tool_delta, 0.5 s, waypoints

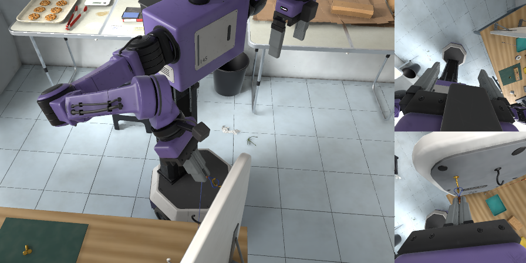R 2 596 405, 44 87 -24, -46 -1 -89, 5. L 218 471 707, 0 100 0, -71 0 -70, 94. Camera 1077, -1 75 66, 100 1 0

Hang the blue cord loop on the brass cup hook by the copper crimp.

R495500541500500500501 L500500500
